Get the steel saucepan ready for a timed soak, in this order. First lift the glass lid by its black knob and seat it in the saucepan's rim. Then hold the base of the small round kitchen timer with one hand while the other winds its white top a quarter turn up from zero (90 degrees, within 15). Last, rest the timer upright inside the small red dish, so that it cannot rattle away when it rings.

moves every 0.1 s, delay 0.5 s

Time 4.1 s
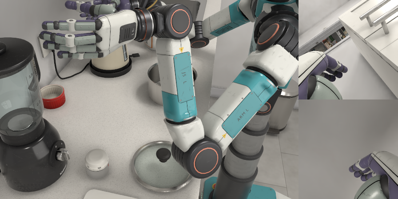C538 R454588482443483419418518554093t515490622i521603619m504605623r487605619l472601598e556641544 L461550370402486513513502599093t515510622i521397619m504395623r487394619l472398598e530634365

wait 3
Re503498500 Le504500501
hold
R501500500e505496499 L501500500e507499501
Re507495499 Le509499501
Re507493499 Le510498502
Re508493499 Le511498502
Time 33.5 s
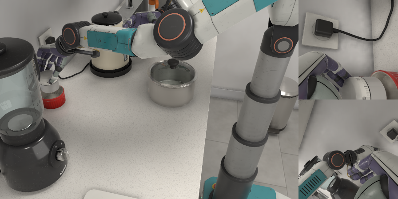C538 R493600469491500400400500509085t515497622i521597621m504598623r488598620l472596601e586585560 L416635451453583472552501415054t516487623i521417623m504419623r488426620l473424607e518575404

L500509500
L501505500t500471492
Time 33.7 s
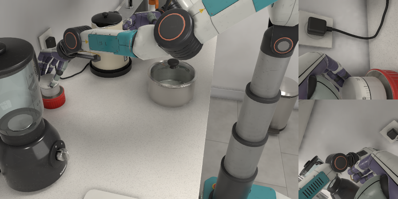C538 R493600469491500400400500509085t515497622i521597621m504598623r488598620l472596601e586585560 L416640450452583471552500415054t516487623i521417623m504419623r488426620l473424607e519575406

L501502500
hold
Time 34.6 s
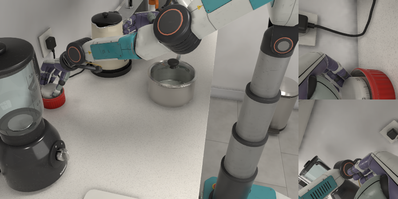C538 R493600470491500400400500509085t515497622i521597621m504598623r488598620l472596601e586585560 L416647450452583471552501415054t515487623i521417623m504419623r488426620l473424607e518575412

Lt499501500i500499500m500499500r500498500l500498500
Lt499505499i500496500m500495500r500494500l500495499
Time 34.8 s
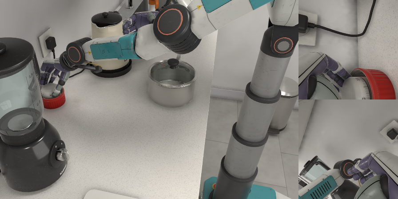C538 R493600469491500400400500509085t515497622i521597621m504598623r488598620l472596601e586585560 L416647450452583471552501415055t515487623i522416623m504418623r488426620l473424607e518575412

Lt500507499i500493500m500494500r500490500l500491498
Lt500504499i500496500r500489500l500491498
Lt500500499i499500500m500499500l500493498
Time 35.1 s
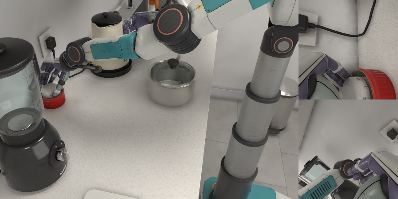C538 R493600470491500400400500509085t515497622i521597621m504598623r488598620l472596601e586585560 L416647451452583471552501415059t515490623i521415623m504416623r488424620l473423607e518575412

L501495500t500498500i500503500m500501500
L501488500t500498500i500503500
L504478500i500502500
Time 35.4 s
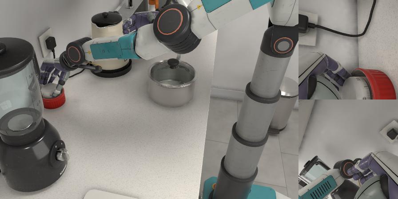C538 R493600470491500400400500509085t515497622i521597621m504598623r488598620l472596601e586585560 L416647451452583471552501415066t515493622i522411623m504413623r488419620l473419607e518575412

L508468499t500499500
L518463496t500504500i500496500m500496500r500496500l499496499e507505460
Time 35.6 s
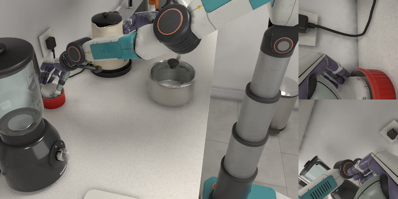C538 R493600470491500400400500509085t515497622i521597621m504598623r488598620l472596601e586585560 L416647450452583471552501415069t515495622i521410623m504411623r488413620l473414605e518575412

L529464492t500507500i500493499m500493500r500493500l499493497
L534468491i500493499m500493500r500493500
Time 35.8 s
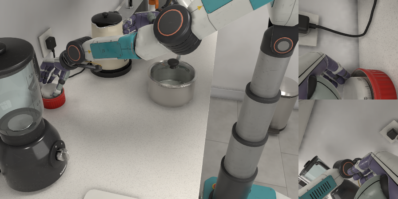C538 R493600470491500400400500509085t515497622i521597621m504598623r488598620l472596601e586585560 L416645451452583471552501415066t515493622i521412623m504412623r488412620l473412605e519576410

L531472492
L525479494
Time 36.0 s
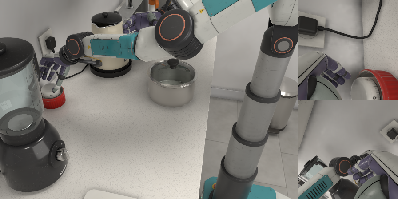C538 R493600470491500400400500509085t515497622i521597621m504598623r488598620l472596601e586585560 L418638451452583471552501415065t515493622i521413623m504412623r488412620l473412605e520577403

L517486496
L510491498
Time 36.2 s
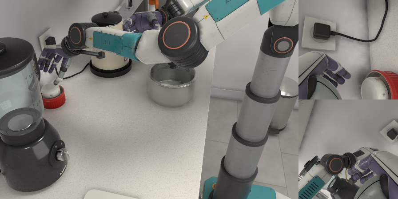C538 R493600470491500400400500509085t515497622i521597621m504598623r488598620l472596601e586585560 L424630449452583471552501415072t515496622i521409622m504409623r488409620l472409604e522578393

hold
hold
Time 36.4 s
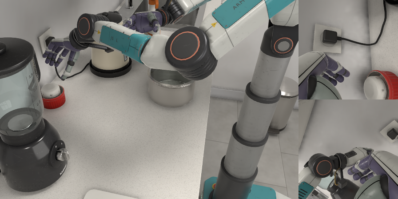C538 R493600469491500400400500509085t515497622i521597621m504598623r488598620l472596601e586585560 L431624447451583471552501415078t515499622i521406622m504405623r488405620l472406602e526579385

hold
hold
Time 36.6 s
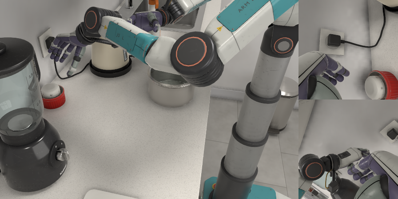C538 R493600470491500400400500509085t515497622i521597621m504598623r488598620l472596601e586585560 L435621446451583471552501415079t515499622i521405622m504405623r488405620l472405602e527579382

hold
hold
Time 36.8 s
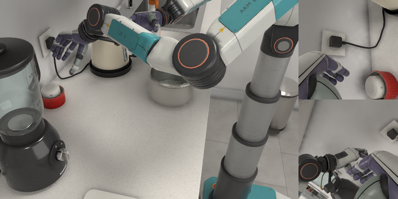C538 R493600469491500400400500509085t515497622i521597621m504598623r488598620l472596601e586585560 L436620446452583471552501415079t515499622i521405622m504405623r488405620l472405602e528579381

hold
hold
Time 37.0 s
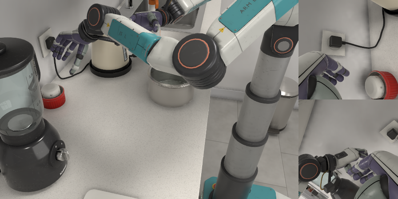C538 R493600470491500400400500509085t515497622i521597621m504598623r488598620l472596601e586585560 L435620446452583471552501415079t515499622i521405622m504405623r488405620l472405602e528579381

hold
hold
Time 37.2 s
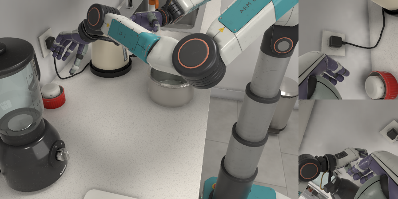C538 R493600469491500400400500509085t515497622i521597621m504598623r488598620l472596601e586585560 L435620446452583471552501415079t515499622i521405622m504405623r488405620l472405602e528579381

hold
hold
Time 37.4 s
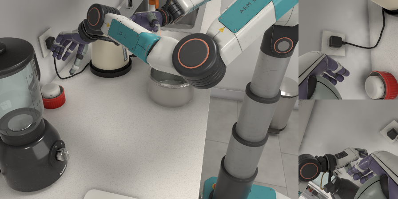C538 R493600469491500400400500509085t515497622i521597621m504598623r488598620l472596601e586585560 L435620446452583471552501415079t515499622i521405622m504405623r488405620l472405602e528579381

hold
hold
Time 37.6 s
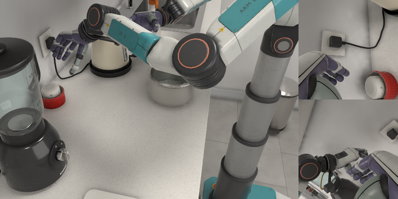C538 R493600469491500400400500509085t515497622i521597621m504598623r488598620l472596601e586585560 L435620446452583471552501415079t515499622i521405622m504405623r488405620l472405602e528579381

done
